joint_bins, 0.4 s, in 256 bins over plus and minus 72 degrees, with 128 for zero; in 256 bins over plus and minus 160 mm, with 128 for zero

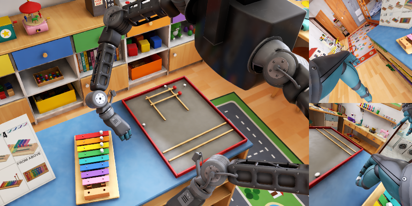R joints 53 46 -95 87 111 -54 -81, 368 -167 71, -19 -2 -98, -26 97 3, 2, tips 15 34 124, 16 57 126, 6 44 68, -10 41 59. L joints 33 83 -62 130 30 -52 67, 429 318 238, 0 0 -100, -100 0 0, 96, tips 15 12 123, 21 -106 124, 4 -106 125, -13 -107 122. Torso joints 509. Camera 716 664 1171, -36 -61 -71, -86 50 1

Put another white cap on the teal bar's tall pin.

135 107 134 95 136 113 120 0 128 128 128 128 128 128 128 128 125 128 129 127 128 128 128 128 128 128 128 255 128 128 128 128 128 128 128 128 128 128 128 128 129
